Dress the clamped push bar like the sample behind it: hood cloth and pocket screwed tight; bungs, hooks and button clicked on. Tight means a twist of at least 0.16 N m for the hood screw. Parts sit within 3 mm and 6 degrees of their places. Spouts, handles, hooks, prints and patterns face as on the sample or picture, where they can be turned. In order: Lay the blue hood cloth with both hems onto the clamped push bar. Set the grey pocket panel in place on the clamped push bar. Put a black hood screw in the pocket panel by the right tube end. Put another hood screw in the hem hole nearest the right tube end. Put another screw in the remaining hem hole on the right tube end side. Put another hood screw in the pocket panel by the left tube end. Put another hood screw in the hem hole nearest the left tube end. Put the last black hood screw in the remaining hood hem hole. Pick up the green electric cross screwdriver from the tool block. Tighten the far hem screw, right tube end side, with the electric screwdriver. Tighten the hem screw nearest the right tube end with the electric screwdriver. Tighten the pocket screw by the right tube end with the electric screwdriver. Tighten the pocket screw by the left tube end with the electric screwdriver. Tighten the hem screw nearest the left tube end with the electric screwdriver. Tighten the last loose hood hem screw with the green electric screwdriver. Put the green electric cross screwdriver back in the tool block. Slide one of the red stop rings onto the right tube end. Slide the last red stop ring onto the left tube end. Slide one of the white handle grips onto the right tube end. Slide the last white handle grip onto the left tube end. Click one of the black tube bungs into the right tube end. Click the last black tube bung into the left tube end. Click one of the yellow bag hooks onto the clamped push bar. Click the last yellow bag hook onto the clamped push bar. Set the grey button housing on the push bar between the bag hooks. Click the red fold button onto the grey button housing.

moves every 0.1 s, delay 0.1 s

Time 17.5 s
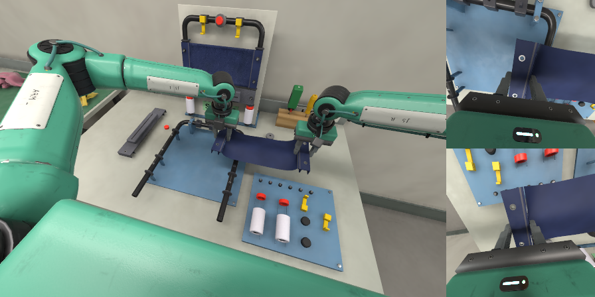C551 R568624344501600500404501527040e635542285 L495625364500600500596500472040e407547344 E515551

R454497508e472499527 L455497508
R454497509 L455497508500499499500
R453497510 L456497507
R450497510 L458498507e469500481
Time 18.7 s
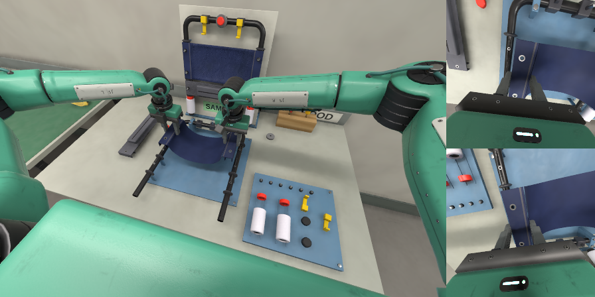C551 R508627357502600500404502527040e589545314 L449628373500600500596500473040e374550323 E515551

R495516501 L506516498
R498510500 L505509497
R498506499 L503505497
R499503499 L502503498
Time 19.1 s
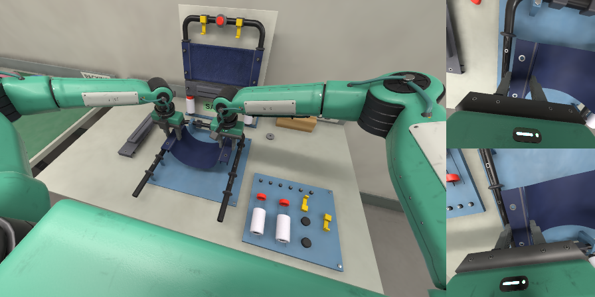C551 R504635358501600500404501527040e583551316 L449635373499600500596501473040e375553324 E515551

R500501499
hold
hold
hold
hold
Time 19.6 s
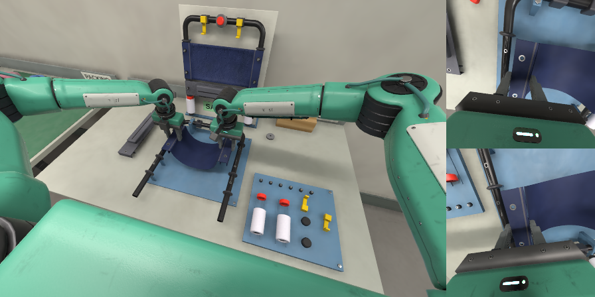C551 R504635358501600500404501527040e583551316 L450635373499600500596501473040e375554324 E515551

L502499498
R501499498 L504499498
R502499498
L502498498
hold
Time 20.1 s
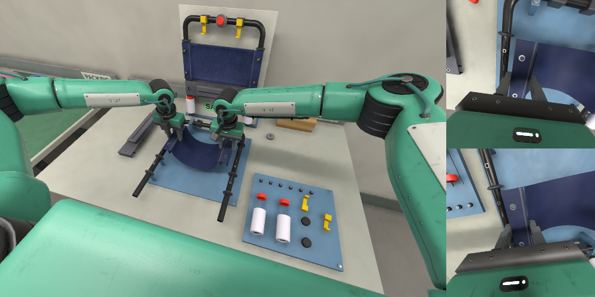C551 R505635357501600500404501527040e584551316 L450635373499600500596501473040e376554324 E515551

hold
hold
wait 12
R508500496500500501500 L492500501500500499500
R517502492 L482502503e493499493
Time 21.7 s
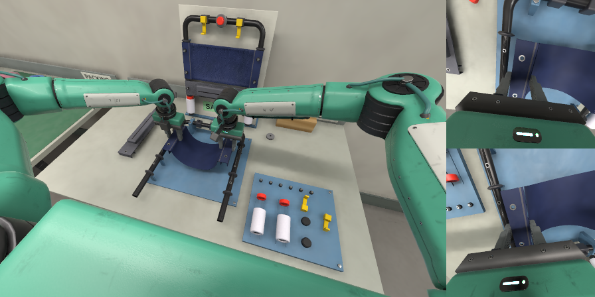C551 R505635357501600500404501527040e584551316 L450635372499600500596501473040e376554324 E515551

R521504490500500501500 L479505504500499499500
R520506491e517502496 L481506504501500499500
R513511494e512505497 L487512502
R506516497e505509499 L494516500
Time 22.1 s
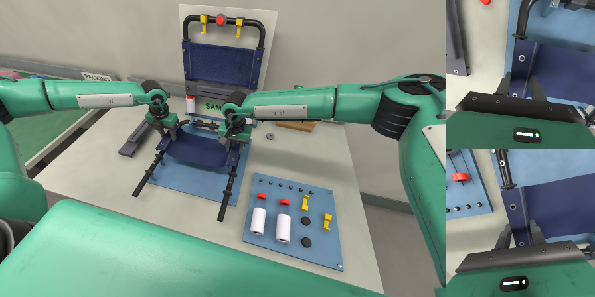C551 R514638354503600499404503527040e591552314 L441638375499600502596502473040e371554320 E515551

R504517498 L497516500
R504514499 L497514500
R504512498 L497511500
R504510498 L497509500
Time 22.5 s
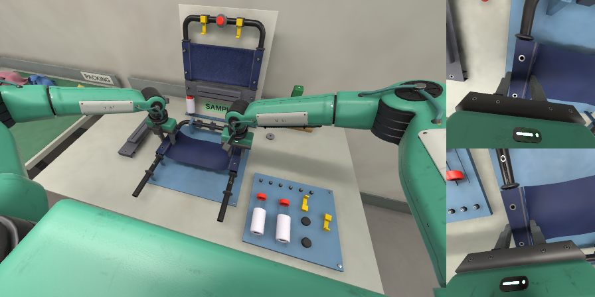C551 R514645354501600499404501527040e591555314 L440645375500600501596500473040e372556321 E515551

R504506499 L497505499
R504503499 L497505499
hold
hold
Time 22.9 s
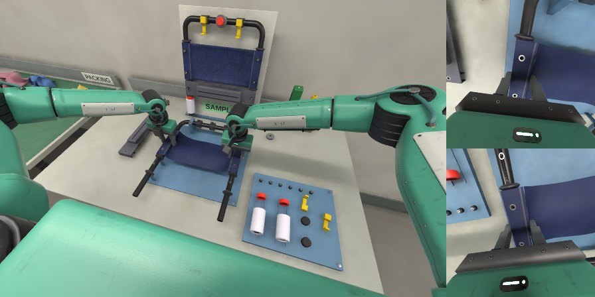C551 R514646354500600500404500527040e591556315 L440646376501600501596499473040e372557322 E515551

hold
hold
R504501499499501499514 L497504499500500502514
R504500499 L497503499
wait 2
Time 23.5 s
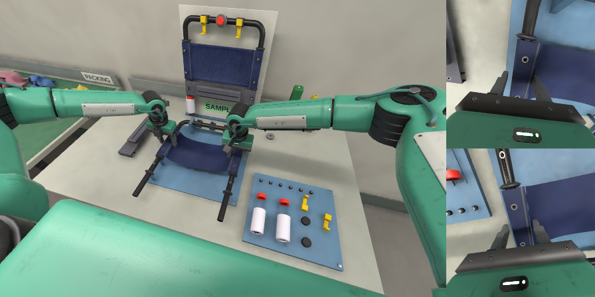C551 R515647354501600499404502528054e592556314 L440647375500600501596500473054e372557321 E515551

hold
hold
R500499499
hold
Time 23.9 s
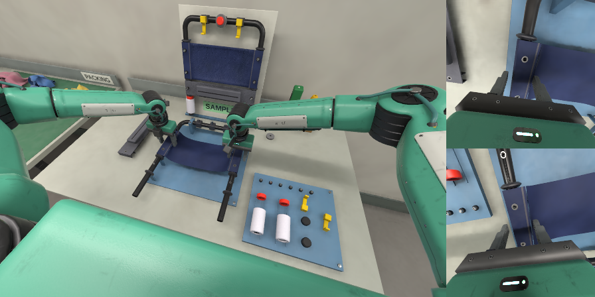C551 R515646354501600499404502528054e592556314 L440647375500600501596501473054e372557321 E515551

hold
L501498499
hold
R501497499 L500497499500499500500
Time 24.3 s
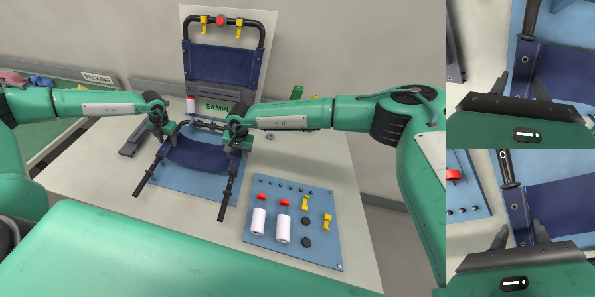C551 R515646354501600499404502528054e592556314 L440647375499600501596501473054e372557321 E515551

R501489498 L500489499500498500500
R504479497 L499480500500496500518
R516470494 L496477502500487500500
R529469491 L493479504500478500500
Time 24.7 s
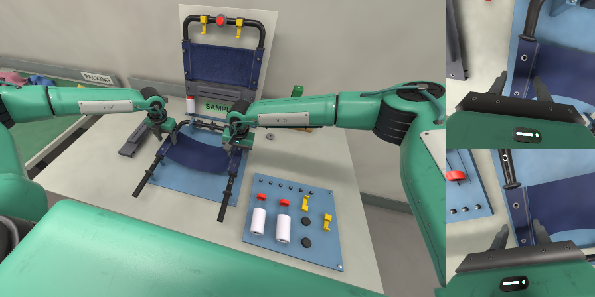C551 R516640353501600499404502528054e596551312 L439641375500600501598501479072e371555319 E515551

R540482488 L492483507500473500500
R547497485 L491487508500472500500
R550503485e538496480 L490492509500472500500
R550504485 L489496509500472500500e501497501
